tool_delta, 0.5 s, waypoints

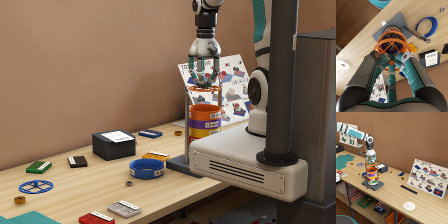R 121 359 1796, 0 100 -1, -73 0 68, 9, tips 0 -12 146, 11 -4 147, 7 10 146, -7 10 146, -12 -4 146. Base. Camera 646, 0 25 97, 100 0 0

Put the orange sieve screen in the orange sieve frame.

R500500526499499499491t500509494i485506490m492489492r510488491l514505491 B500500500
